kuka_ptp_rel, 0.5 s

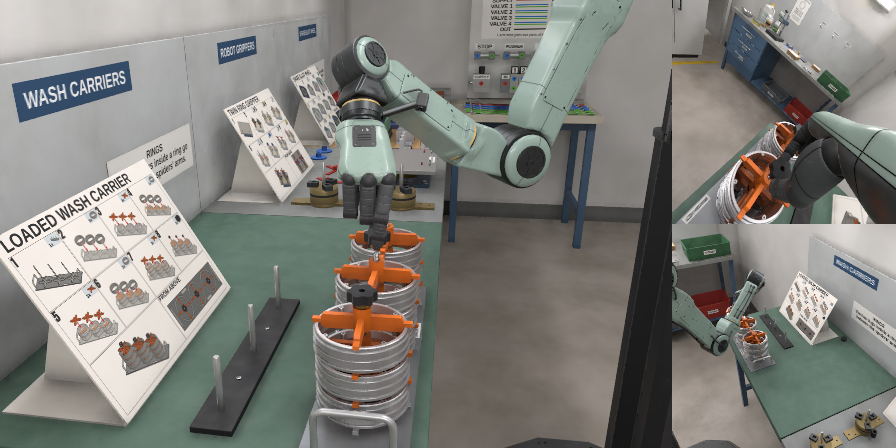R joints -28 19 108 36 -109 -52, 453 338 215, 0 -1 -100, -15 99 -1, 16, tips 20 32 148, 20 81 150, 8 54 76, -13 51 68. Torso joints 777. Base. Camera 369 1184 543, 16 -92 -35, -99 -16 -2

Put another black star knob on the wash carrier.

PTP_REL {A1 0.44, A2 -0.45, A3 -0.99, A4 0.72, A5 1.03, A6 -1.29}
GRIP(1.3)
